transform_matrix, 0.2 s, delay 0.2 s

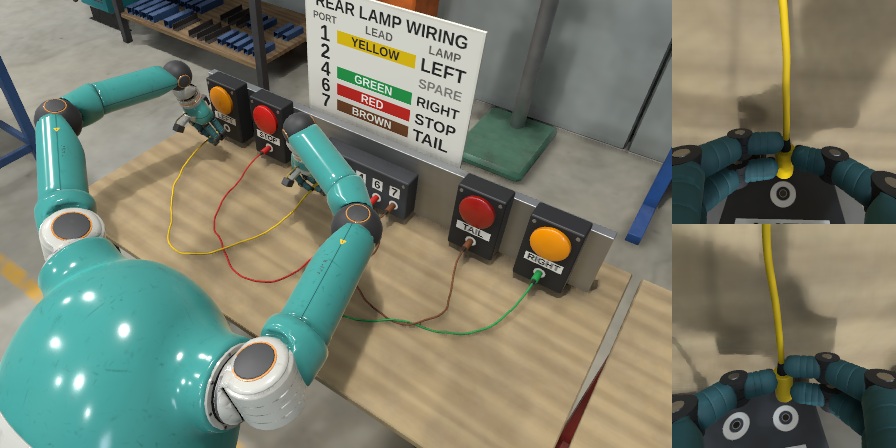R 629 113 47, 30 10 -95, 0 99 10, 6, tips 0 -13 130, 12 8 130, -12 12 132. L 626 474 46, 30 0 -96, 2 100 0, 7, tips 0 14 130, 12 -8 130, -12 -11 132. Base. Camera -173 -560 930, 57 43 -69, 60 -80 0
right matrix: -0.954 -0.003 0.299 0.629 0.029 0.994 0.101 0.113 -0.298 0.105 -0.949 0.047; gripper: 0.006; thumb: 0.000 -0.013 0.130; index: 0.012 0.008 0.130; middle: -0.012 0.012 0.132
left matrix: -0.955 0.019 0.296 0.626 0.020 1.000 -0.003 0.474 -0.296 0.003 -0.955 0.046; gripper: 0.007; thumb: 0.000 0.014 0.130; index: 0.012 -0.008 0.130; middle: -0.012 -0.011 0.132
base: 0.000 0.000 0.000

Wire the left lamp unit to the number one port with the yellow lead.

right matrix: -0.954 -0.001 0.300 0.631 0.031 0.994 0.101 0.112 -0.298 0.105 -0.949 0.047; gripper: 0.000; thumb: 0.000 0.001 0.121; index: 0.012 -0.002 0.124; middle: -0.012 -0.002 0.124
left matrix: -0.954 0.018 0.298 0.628 0.018 1.000 -0.002 0.475 -0.298 0.004 -0.955 0.046; gripper: 0.000; thumb: 0.000 0.000 0.121; index: 0.012 -0.001 0.125; middle: -0.012 0.001 0.125
